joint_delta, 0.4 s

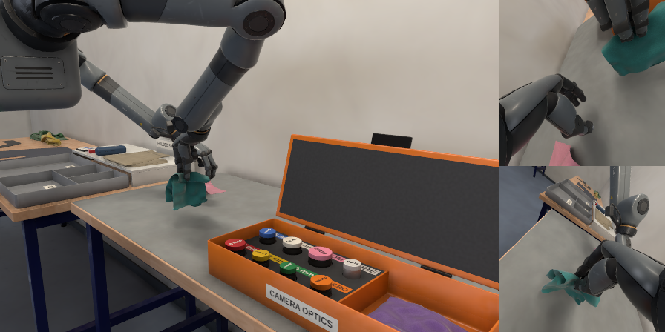R joints 80 53 -111 118 43 -15 34, 442 22 144, 2 5 -100, 22 97 6, 1, tips 15 32 124, 24 48 124, 6 49 124, -14 43 56. L joints 61 58 -97 80 -41 20 109, 567 128 92, 3 -5 -100, -48 88 -6, 42, tips 17 -17 123, 26 -76 124, 6 -76 124, -13 -40 67. Torso joints 821. Camera -159 -885 397, 67 71 -21, 73 -68 0

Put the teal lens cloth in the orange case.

R511509502513509493506499t504522493i499491496m500493495r500500500 L501500499501499499501501t500500500i500500500m500500500r500500500
